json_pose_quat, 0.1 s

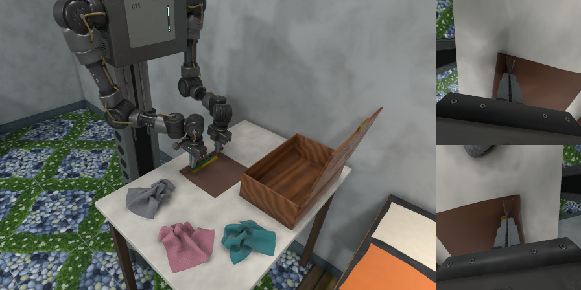R 372 -18 44, -9 0 -100, -100 -1 9, 2. L 371 141 44, -9 0 -100, 100 1 -9, 2. Base. Camera 1098 -664 822, -55 61 -57, 72 69 4
{"right": {"position": [0.372, -0.018, 0.044], "rotation": [0.030, 0.711, -0.702, -0.031], "gripper": 0.002}, "left": {"position": [0.371, 0.141, 0.044], "rotation": [0.031, -0.703, -0.710, 0.031], "gripper": 0.002}, "base": [0.000, 0.000, 0.000]}

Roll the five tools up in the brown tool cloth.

{"right": {"position": [0.371, -0.018, 0.043], "rotation": [0.030, 0.710, -0.702, -0.031], "gripper": 0.005}, "left": {"position": [0.370, 0.141, 0.044], "gripper": 0.004}, "base": [0.000, 0.000, 0.001]}
